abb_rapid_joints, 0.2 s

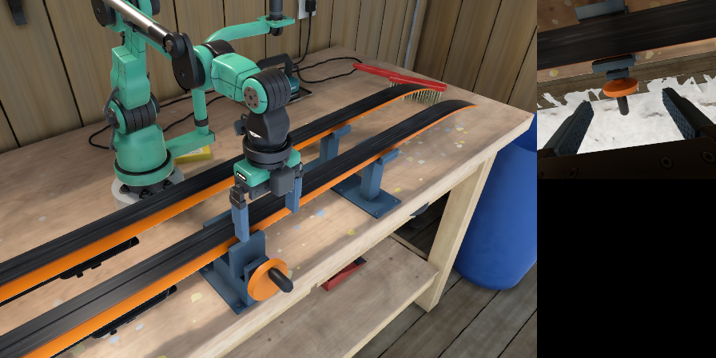R joints -4 17 99 0 90 3, 356 23 184, 0 0 -100, -1 100 0, 76. Camera 670 -234 551, -62 51 -60, 64 77 0
MoveAbsJ [-3.6,17.3,99.1,0.2,90.0,3.3], vmax, fine, tool0;
g_MoveTo 76.0;

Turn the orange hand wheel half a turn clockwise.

MoveAbsJ [-3.6,17.4,99.2,0.3,90.0,3.0], vmax, fine, tool0;
g_MoveTo 40.0;
